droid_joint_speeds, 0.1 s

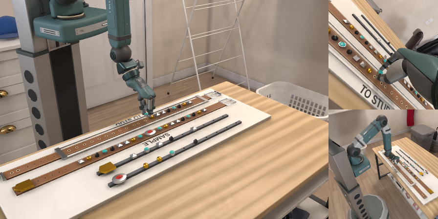R joints 13 54 126 -37 0, 506 -84 776, 2 -1 -100, 98 -22 2, 5, tips 15 32 125, 15 60 126, 6 43 69. Torso joints 682. Base. Camera 1165 -978 1382, -48 74 -47, 84 55 0

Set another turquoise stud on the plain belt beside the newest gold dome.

[-0.01, 0.13, -0.04, -0.10, 0.01, 1.00, 0.000, 0.000, 0.000, 0.000, 0.000, 0.000, 0.000, 0.000, 0.000, 0.000, 0.000, 0.000, 0.00]
